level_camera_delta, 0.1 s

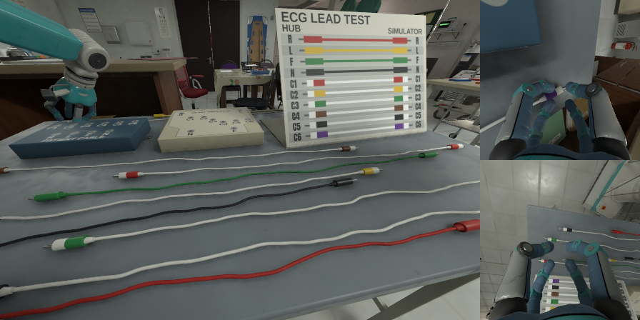R 485 19 166, -1 100 -1, -90 0 44, 29, tips 0 -22 123, 21 0 123, 0 21 123, -21 0 123. L -512 170 471, -61 79 -5, -51 -44 -74, 27, tips 0 21 123, 20 0 123, 0 -20 123, -21 0 123. Base. Head 8 34. Camera 1040, 0 56 83, 100 0 0

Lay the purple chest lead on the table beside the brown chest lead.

R500500500500500500499t500500499i500500500m500500500r500500500 L504504500500500500492t500495500i496500501m500504500r505500500 B500500500
